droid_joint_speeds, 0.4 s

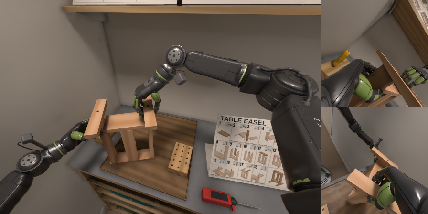R joints 102 34 -91 85 124 -67 -40, 490 -53 318, -2 2 -100, 2 100 2, 33, tips 14 17 124, 23 65 125, 5 65 125, -12 64 122, -27 60 109. L joints 21 46 -26 99 128 -29 13, 513 138 253, -1 -100 0, -100 1 -2, 53, tips 15 -14 124, 21 -82 126, 4 -82 125, -13 -82 121, -27 -77 109. Torso joints 457. Base. Head -13 38. Camera 105 -18 640, 77 -17 -61, -22 -98 0

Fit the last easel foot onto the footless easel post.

[-0.01, 0.00, 0.00, 0.00, -0.01, 0.01, 0.00, 0.81, 0.010, 0.003, -0.004, 0.000, -0.001, 0.000, 0.000, 0.000, 0.000, -0.001, 0.006, 0.002, 0.000, -0.002, 0.000, 0.00, 0.00, 0.00, -0.01, 0.00, 0.00, 0.00, 0.60, 0.000, 0.000, 0.000, 0.000, 0.000, 0.000, 0.000, 0.000, 0.000, 0.000, 0.000, 0.000, 0.000, 0.000, 0.000, 0.000, 0.000, 0.000, 0.000, 0.00, 0.00]
